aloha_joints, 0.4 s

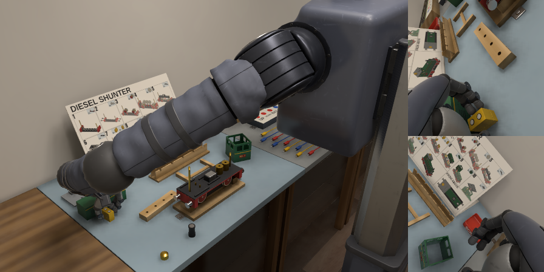R joints 42 82 -61 127 54 -47 35, 439 -299 262, 0 0 -100, 94 34 0, 32, tips 15 23 124, 24 70 125, 6 70 125, -10 40 66, -21 39 60. L joints 47 41 -77 56 117 -44 -103, 555 268 27, 21 1 -98, -7 100 0, 31, tips 15 -24 124, 24 -70 125, 6 -70 125, -10 -40 66, -21 -39 59. Torso joints 819. Base. Camera -257 766 774, 58 -66 -48, -75 -66 0
[0.818, 0.719, -1.339, 0.985, 2.048, -0.774, -1.801, 0.32, 0.015, -0.024, 0.124, 0.024, -0.070, 0.125, 0.006, -0.070, 0.125, -0.010, -0.040, 0.066, -0.021, -0.039, 0.059, 0.734, 1.438, -1.056, 2.223, 0.943, -0.817, 0.605, 0.33, 0.015, 0.023, 0.124, 0.024, 0.070, 0.125, 0.006, 0.070, 0.125, -0.010, 0.040, 0.066, -0.021, 0.039, 0.060, 0.819, 0.000, 0.000, 0.000]

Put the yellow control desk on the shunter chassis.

[0.818, 0.718, -1.339, 0.986, 2.048, -0.773, -1.800, 0.18, 0.015, -0.032, 0.124, 0.024, -0.063, 0.125, 0.006, -0.063, 0.125, -0.010, -0.040, 0.066, -0.021, -0.039, 0.059, 0.734, 1.437, -1.056, 2.223, 0.943, -0.817, 0.604, 0.33, 0.015, 0.023, 0.124, 0.024, 0.070, 0.125, 0.006, 0.070, 0.125, -0.010, 0.040, 0.066, -0.022, 0.039, 0.059, 0.819, 0.000, 0.000, 0.000]
